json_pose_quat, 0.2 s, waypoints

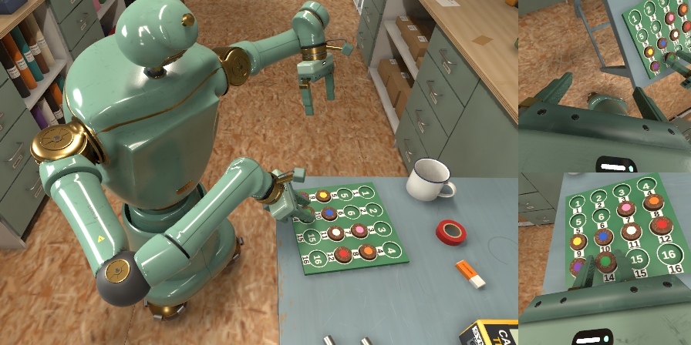R 538 95 39, 44 56 -70, 79 -62 0, 37. L 392 336 152, 36 -11 -92, 8 -99 15, 110. Camera 792 -361 709, -46 51 -73, 74 67 0
{"right": {"position": [0.538, 0.095, 0.039], "rotation": [0.170, -0.830, -0.402, -0.347], "gripper": 0.037}, "left": {"position": [0.392, 0.336, 0.152], "rotation": [0.067, 0.979, 0.054, 0.182], "gripper": 0.110}}

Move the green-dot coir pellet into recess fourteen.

{"right": {"position": [0.538, 0.095, 0.037], "gripper": 0.033}}
